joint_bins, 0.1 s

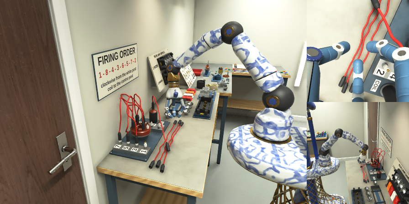R joints 29 36 18 95 4 60 -6, 506 -66 151, -12 27 -95, 97 -15 -16, 30, tips 0 -23 146, 20 12 147, -19 12 147. Torso joints 579. Base. Camera 271 894 623, 32 -87 -37, -94 -34 -3

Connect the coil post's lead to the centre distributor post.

122 130 125 128 134 127 149 54 128 128 128 128 128 128 128 128 128 128 128 128 128
